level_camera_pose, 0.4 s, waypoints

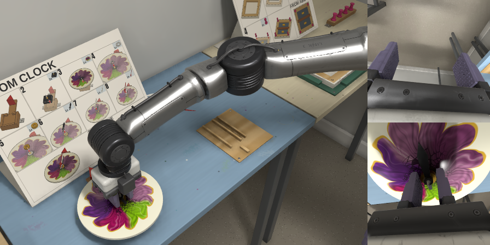R -143 732 538, 0 100 0, 74 0 67, 27. L 332 535 280, 0 100 0, -68 0 74, 94. Base. Camera 798, 0 68 73, 100 -1 0
R464683385500600500574500567027 L583634320500600500432500574094 B500500500

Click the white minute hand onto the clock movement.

R464677385500600500574500567027 B500499500
